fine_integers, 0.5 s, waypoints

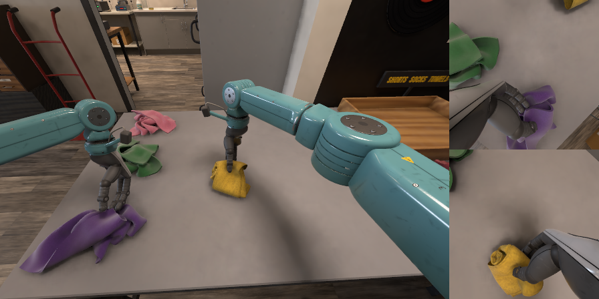R 549 -16 868, -74 6 -67, 67 -5 -74, 13, tips 15 31 125, 21 60 126, 4 59 126. L 413 284 881, -86 6 -50, -50 3 87, 31, tips 15 -24 124, 21 -70 126, 4 -70 125. Base. Head 0 43. Camera 188 0 1281, 73 0 -68, 0 -100 0
54869,-1628,86780,-17828,-16429,7274,1331,1521,3124,12500,2106,5972,12571,407,5940,12554,41311,28448,88119,15403,-16428,-9504,3131,1521,-2381,12419,2106,-7035,12552,389,-6989,12539,0,0,0,2,7489

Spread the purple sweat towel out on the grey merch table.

54896,-1633,86809,-17905,-16342,7221,0,1494,3519,12369,2099,5761,12436,412,5808,12506,40720,28435,88008,16959,-18109,-7751,3160,1533,-2345,12426,2096,-7035,12569,390,-7003,12545,15,3,1,2,7489
